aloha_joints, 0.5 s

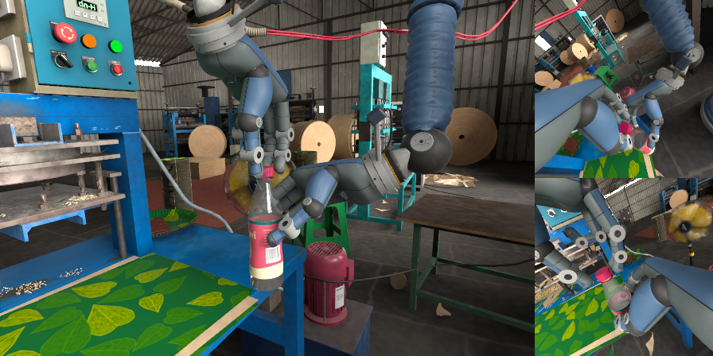R joints 104 -11 31 99 21 62 34, 731 134 162, 46 66 -60, 82 -57 0, 50, tips 26 36 198, 36 112 199, 7 112 199, -22 107 194. L joints 126 4 6 79 40 -50 -110, 733 140 290, 0 0 -100, -12 99 0, 44, tips 26 -40 198, 42 -109 200, 12 -110 200, -18 -64 106. Torso joints 308. Camera 438 604 364, 52 -83 -18, -85 -52 -3
[2.200, 0.066, 0.106, 1.372, 0.696, -0.864, -1.920, 0.28, 0.026, -0.040, 0.198, 0.042, -0.109, 0.200, 0.012, -0.110, 0.200, -0.018, -0.064, 0.106, 1.822, -0.193, 0.543, 1.726, 0.361, 1.079, 0.592, 0.33, 0.026, 0.036, 0.198, 0.036, 0.112, 0.199, 0.007, 0.112, 0.199, -0.022, 0.107, 0.194, 0.308]

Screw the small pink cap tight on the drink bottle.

[2.352, 0.090, 0.183, 1.737, 1.106, -0.209, -1.715, 0.28, 0.026, -0.041, 0.198, 0.042, -0.109, 0.200, 0.012, -0.110, 0.200, -0.018, -0.064, 0.106, 1.823, -0.192, 0.543, 1.728, 0.360, 1.080, 0.593, 0.23, 0.029, 0.059, 0.193, 0.036, 0.098, 0.196, 0.008, 0.104, 0.197, -0.022, 0.107, 0.194, 0.308]
